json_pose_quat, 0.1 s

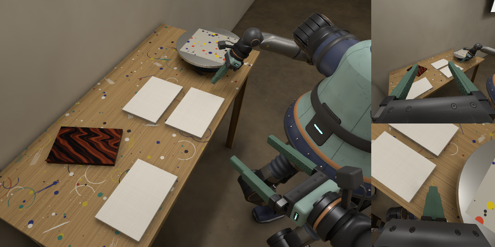R 251 -445 53, 50 -14 -85, -26 -97 0, 0. L 424 110 379, 25 -95 -16, -97 -25 -2, 80. Camera 640 346 795, -21 -62 -76, -95 31 1
{"right": {"position": [0.251, -0.445, 0.053], "rotation": [0.036, 0.954, -0.127, 0.269], "gripper": 0.000}, "left": {"position": [0.424, 0.110, 0.379], "rotation": [0.391, 0.600, -0.470, 0.517], "gripper": 0.080}}

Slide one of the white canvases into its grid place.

{"right": {"position": [0.255, -0.441, 0.031], "rotation": [0.035, 0.954, -0.127, 0.269], "gripper": 0.001}}
